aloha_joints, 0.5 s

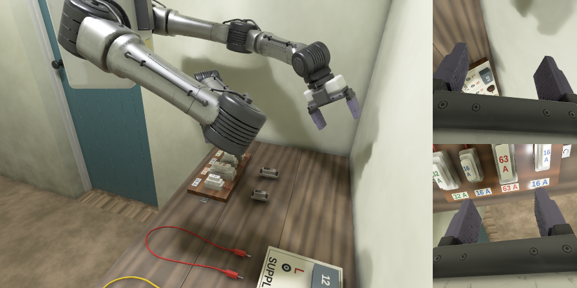R joints 63 26 -98 131 53 -97 -52, 308 -58 176, 14 -5 -99, -37 -93 0, 70. L joints 80 -8 -89 58 61 -58 -56, 641 -188 287, 46 -32 -83, 64 -52 56, 86. Torso joints 456. Base. Camera 324 -851 570, -1 88 -48, 100 1 -1
[1.402, -0.135, -1.555, 1.018, 1.056, -1.015, -0.980, 0.92, 1.108, 0.450, -1.708, 2.289, 0.917, -1.687, -0.912, 0.75, 0.456, 0.000, 0.000, 0.000]

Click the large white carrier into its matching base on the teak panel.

done
